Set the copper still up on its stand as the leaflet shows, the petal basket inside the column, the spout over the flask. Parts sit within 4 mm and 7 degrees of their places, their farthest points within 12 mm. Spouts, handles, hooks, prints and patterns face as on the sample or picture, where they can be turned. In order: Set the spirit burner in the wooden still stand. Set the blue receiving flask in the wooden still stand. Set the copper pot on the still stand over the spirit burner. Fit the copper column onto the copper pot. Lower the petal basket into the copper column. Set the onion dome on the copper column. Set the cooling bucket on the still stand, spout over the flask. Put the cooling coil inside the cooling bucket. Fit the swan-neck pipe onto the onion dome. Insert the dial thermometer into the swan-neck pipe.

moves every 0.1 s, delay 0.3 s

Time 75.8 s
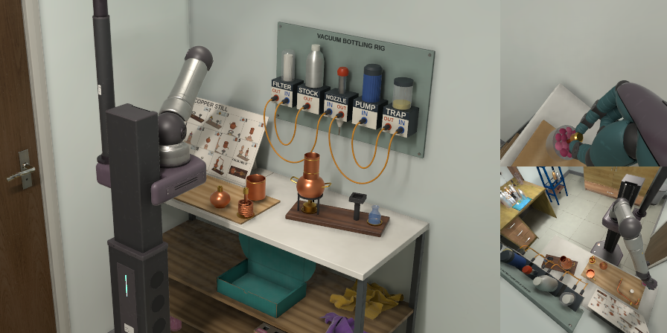C523 R402809975498600502418497557001t516534624i516557625m507544565r490541557l479540552e459688917

R559469475499508500500e530470460
R560471474499508500500t501512496r500502499l500501500e527472459
R561473474499508500500e522473459
R561475474500508500500e517475459
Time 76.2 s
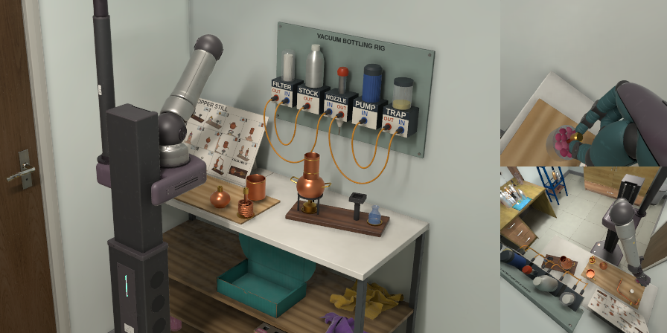C523 R421798968498600502423497564002t516534624i516557625m507545563r490542557l478541551e470677904

R561476474500508500500e513477459
R561477474500508500500e510478460
R562478474500508500500e507480462
R562479473500508500500e505482464
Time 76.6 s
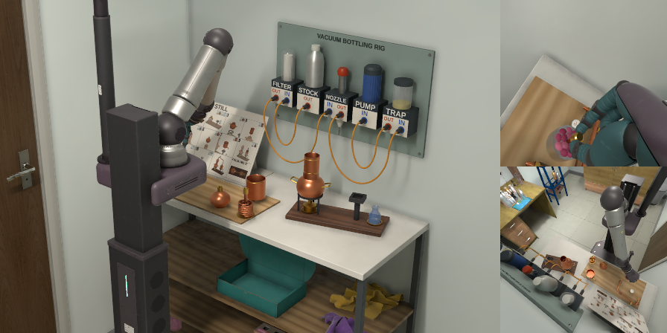C523 R441789960498600502429497571002t515535624i516558625m507545563r490543556l478542551e477668890

R563479473500508500500e503484467
R563479473499508500500e502486469
R563480473499508500500
R563481474499508500500
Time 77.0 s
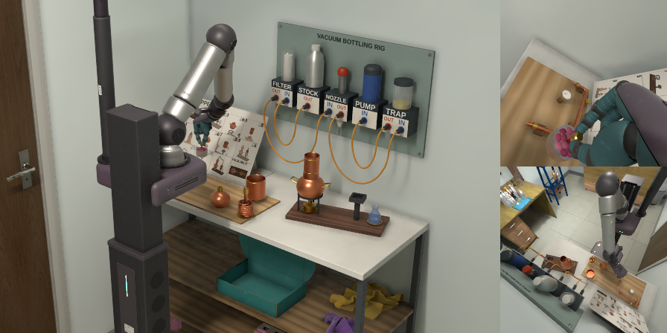C523 R461782952498600503436497577002t515535624i516558625m507545563r490543556l478542551e479662877

R563481474500509500500
R563481474500508500500
R563481473500508500500e504497481
R563482473500508500500e506499483
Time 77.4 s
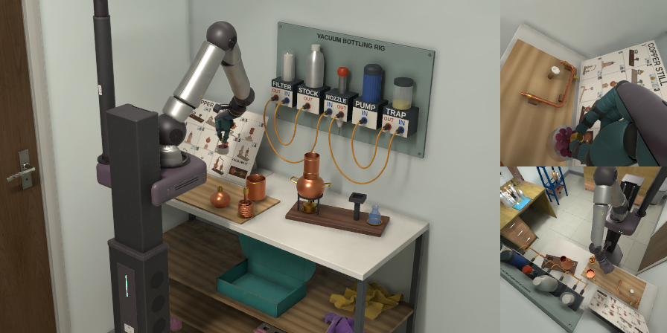C523 R480776944498600502443497582002t515535624i516558625m507545563r490543556l478542551e479659870

R563482473500508500500e508501485
R563482474500508500500e509502488
R563483474499508500500e511504489
R563483474499509499500
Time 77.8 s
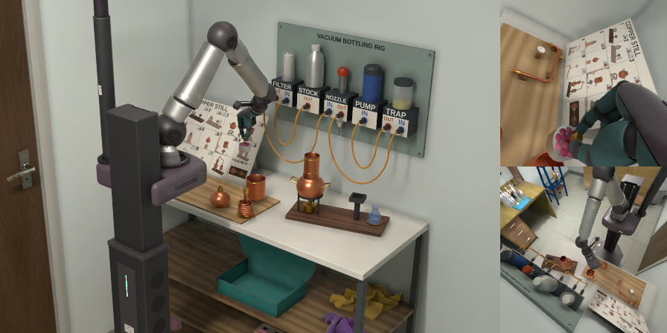C523 R501770936498600503451497587002t515535624i516558625m507545563r490543556l478542551e480657864

R563483473500508499500
R563483473500508500500
R563485473500508500500
R563486474500508500500e522515493
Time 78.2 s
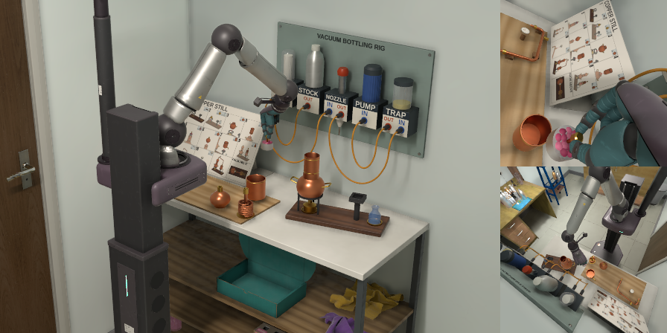C523 R522765927499600502459497591002t515535624i516558625m507545563r490543556l478542551e483658860

R562488474500507500500e524518493
R557490476500505500500e525519494
R548495479e523519497
R534501485500502499500e519517498
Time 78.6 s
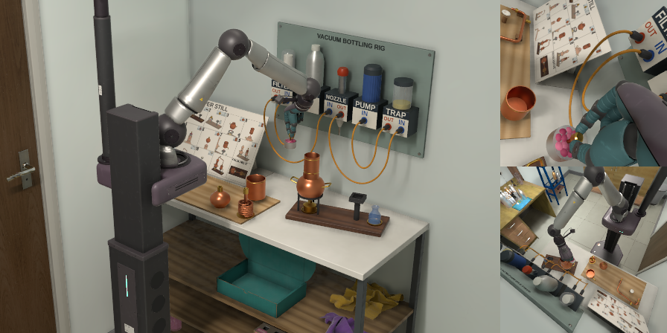C523 R546759918499600503469497595002t515535624i516558625m507545563r490543556l478542551e491663857

R520508491
R509510495
hold
hold
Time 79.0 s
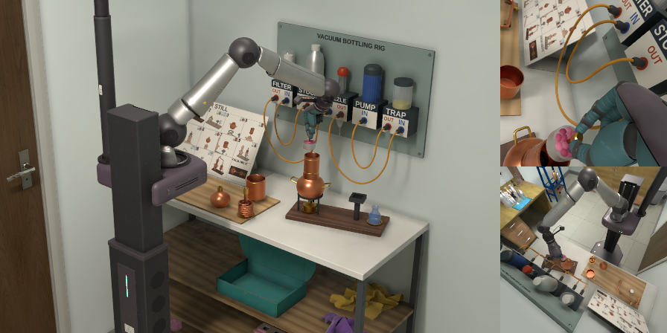C523 R559759912499600503471497596002t515535624i516558625m507545563r490543556l478542551e498669856

hold
hold
hold
hold
R498499500
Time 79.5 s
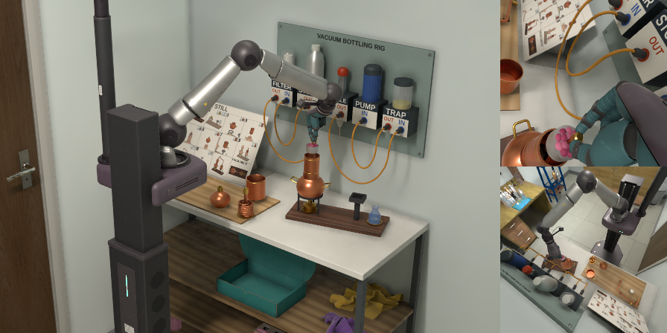C523 R560761912500600503472497596002t515535624i516558625m507545563r490543556l478542551e499670856

R498499501
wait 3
R499508498
R499517497501500499500
R499527497
